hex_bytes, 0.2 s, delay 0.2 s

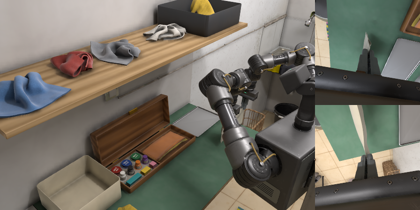R 499 890 1456, -5 100 4, -75 -6 66, 3. L 362 891 1300, -5 100 4, -75 -6 66, 3. Base. Camera 1060, 0 52 86, 100 0 0

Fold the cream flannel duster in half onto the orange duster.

8F588D7F77AF80C805F9C8F58897FA7AB805803F2A800800800
